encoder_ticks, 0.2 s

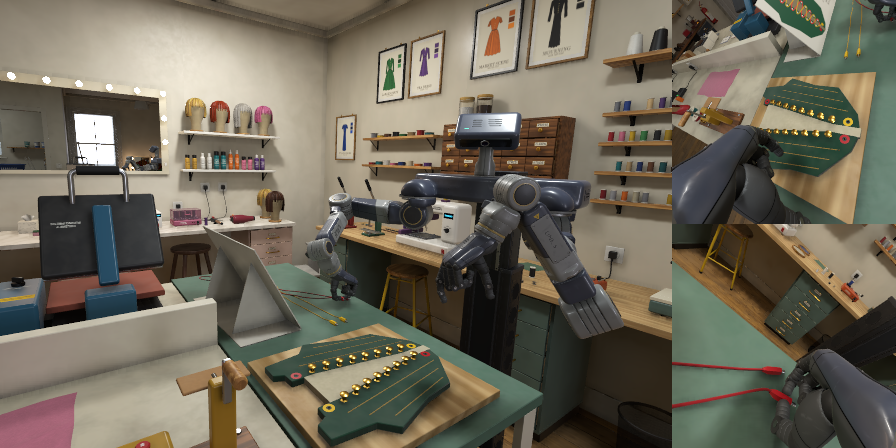R joints 69 88 -111 96 105 -100 -148, 295 -353 890, 0 0 -100, -99 10 0, 0, tips 18 37 105, 19 57 107, 6 45 63, -10 42 56, -22 42 51. L joints 34 70 -36 95 70 -115 -8, 472 180 1108, -12 13 -98, -63 75 17, 56, tips 15 4 125, 15 -90 124, 6 -44 74, -10 -41 66, -21 -39 59. Torso joints 587. Base. Camera 1197 527 1380, -69 -71 -17, -72 69 3
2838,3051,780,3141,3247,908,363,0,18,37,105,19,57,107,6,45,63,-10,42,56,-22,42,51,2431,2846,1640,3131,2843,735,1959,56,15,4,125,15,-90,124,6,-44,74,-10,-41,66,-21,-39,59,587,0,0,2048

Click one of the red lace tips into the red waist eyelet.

2861,3068,846,3153,3323,896,433,0,21,55,94,23,39,95,6,45,63,-10,42,56,-22,42,51,2431,2846,1640,3131,2844,734,1960,44,15,-6,121,16,-79,110,6,-43,75,-10,-41,66,-21,-39,59,587,0,0,2048
